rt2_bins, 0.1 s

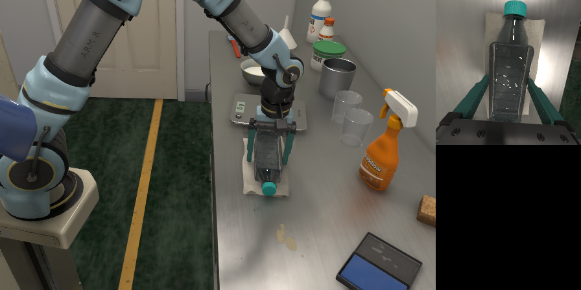R 427 -556 21, 0 0 -100, -10 100 0, 76. Camera -289 -537 589, 79 12 -61, 18 -98 5

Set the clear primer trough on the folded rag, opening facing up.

0 128 128 128 128 128 128 0
